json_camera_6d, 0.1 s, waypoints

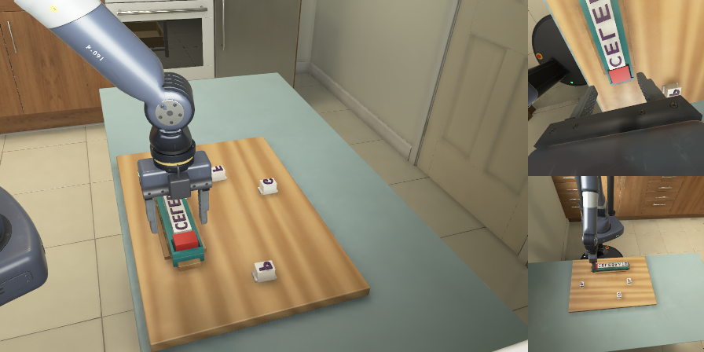R -147 76 801, -4 83 56, 94 -16 31, 74. Base. Camera 623, 5 -83 -56
{"arm": {"position": [-0.147, 0.076, 0.801], "rotation": [-0.342, -0.537, 0.771, 0.939, -0.159, 0.306], "gripper": 0.074}, "base": [0.000, 0.000, 0.000]}

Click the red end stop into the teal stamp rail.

{"arm": {"position": [-0.163, 0.042, 0.772], "rotation": [-0.332, -0.543, 0.772, 0.942, -0.148, 0.302], "gripper": 0.080}, "base": [0.000, 0.000, 0.000]}
